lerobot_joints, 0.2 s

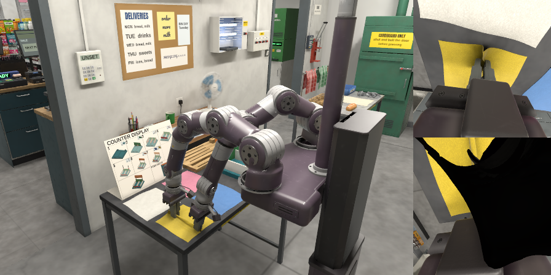R joints -53 60 48 49 -36 18 87, 362 146 17, 23 0 -97, 0 -100 0, 5. L joints -6 72 22 64 0 22 6, 502 144 13, 1 0 -100, 1 -100 0, 9. Torso joints 850. Base. Camera -339 894 832, 61 -70 -37, -76 -65 -1
{"right_j1.pos": -53.2, "right_j2.pos": 60.1, "right_j3.pos": 47.9, "right_j4.pos": 48.7, "right_j5.pos": -35.8, "right_j6.pos": 18.2, "right_j7.pos": 86.9, "right_grip.pos": 5, "left_j1.pos": -6.0, "left_j2.pos": 72.4, "left_j3.pos": 21.5, "left_j4.pos": 63.9, "left_j5.pos": -0.2, "left_j6.pos": 21.6, "left_j7.pos": 6.5, "left_grip.pos": 9, "t1.pos": 849.5, "forward.pos": 0.0, "left.pos": 0.0, "turn_left.pos": 0.0}

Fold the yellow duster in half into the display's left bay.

{"right_j1.pos": -53.1, "right_j2.pos": 59.8, "right_j3.pos": 48.2, "right_j4.pos": 48.9, "right_j5.pos": -36.0, "right_j6.pos": 18.3, "right_j7.pos": 87.0, "right_grip.pos": 7, "left_j1.pos": -6.1, "left_j2.pos": 72.2, "left_j3.pos": 21.7, "left_j4.pos": 64.2, "left_j5.pos": -0.3, "left_j6.pos": 21.5, "left_j7.pos": 6.7, "left_grip.pos": 7, "t1.pos": 849.3, "forward.pos": 0.2, "left.pos": 0.1, "turn_left.pos": 0.0}
